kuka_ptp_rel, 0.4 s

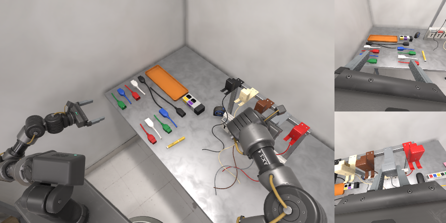R joints 129 28 -118 96 -67 -16 -12, 697 -272 449, 74 -17 -65, -22 -98 0, 34. L joints -38 48 55 140 -50 -16 -111, 404 470 268, 91 -16 -38, -25 -95 -19, 110. Torso joints 780. Camera 128 -306 1191, 42 41 -81, 62 -78 -7

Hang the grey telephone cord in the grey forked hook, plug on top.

R: PTP_REL {A1 -2.73, A2 -1.21, A3 -0.42, A4 -7.65, A5 3.22, A6 0.82, A7 -5.85}
R: GRIP(0.0)
L: PTP_REL {A1 0.06, A2 0.04, A3 -0.09, A4 -0.08, A5 0.02, A6 -0.01, A7 -0.03}
